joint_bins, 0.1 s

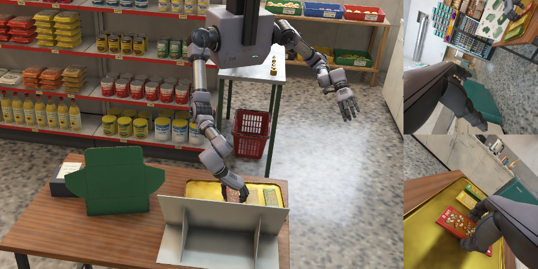R joints 36 11 61 45 -86 -72, 599 -275 20, 0 0 -100, 38 93 0, 48, tips 15 16 124, 23 79 125, 5 79 125, -14 78 121, -34 74 109. L joints -19 54 133 26 -35 -5, 481 345 223, 61 14 -78, -65 66 -38, 96, tips 15 12 123, 26 -105 124, 5 -106 125, -16 -106 122, -40 -102 103. Torso joints 451. Base. Camera 1805 -947 1137, -79 34 -52, 37 93 4

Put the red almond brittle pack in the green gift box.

126 130 137 130 125 133 88 129 129 129 128 128 128 128 128 128 128 128 128 128 128 128 128 128 128 128 128 127 255 128 128 128 128 128 128 128 128 128 128 128 128 128 128 128 128 128 128 128
